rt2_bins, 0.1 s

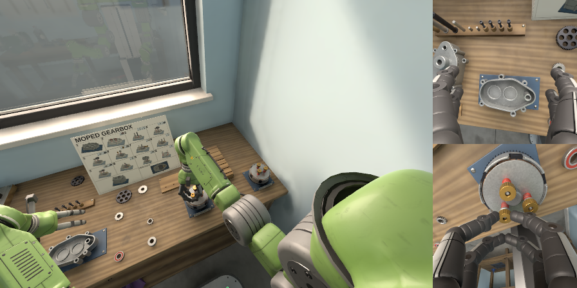R 452 -73 106, -28 14 -95, -45 -89 0, 12, tips 18 -14 146, 18 15 146, -18 5 142, -18 -5 142. L 512 393 165, 40 14 -91, 3 -99 -15, 126, tips 18 74 147, 18 -74 147, -18 -74 147, -18 74 147. Base. Camera 107 -32 773, 63 -28 -72, -41 -91 0

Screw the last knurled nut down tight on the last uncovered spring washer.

0 130 130 128 128 128 83 255 128 127 129 128 129 129 128 129 129 128 127 129 128 128 128 128 128 128 0 128 128 128 128 128 128 128 128 128 128 128 128 128 128 128
